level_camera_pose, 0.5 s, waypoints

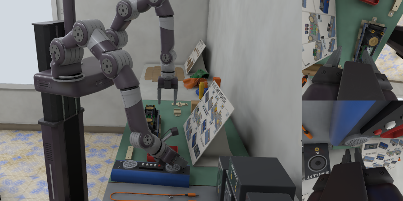R 127 621 1056, 70 61 37, -46 0 89, 16. L 85 509 1442, 0 100 0, -100 0 5, 66. Base. Camera 697, 0 33 94, 100 -1 0
R532655514570561537454500589016 L521627611500600500400500505066 B500500500

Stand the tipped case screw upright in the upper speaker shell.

R533659515572560536455500589016
